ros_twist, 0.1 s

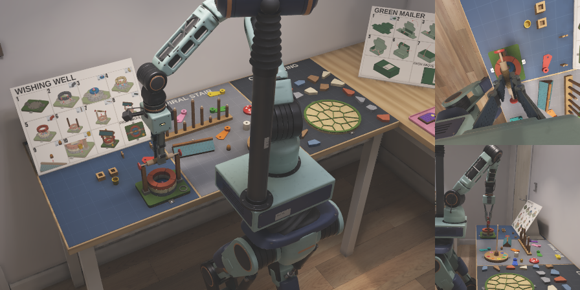R 261 270 945, 0 -1 -100, 100 0 0, 14. Base. Camera -897 710 1957, 69 -38 -62, -49 -87 0

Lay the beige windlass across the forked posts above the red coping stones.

twist: {linear: {x: 0.003, y: -0.010, z: -0.041}, angular: {x: 0.00, y: 0.00, z: 0.00}}
gripper: {position: 0.000}
cmd_vel: {linear: {x: 0.000, y: 0.000}, angular: {z: 0.00}}
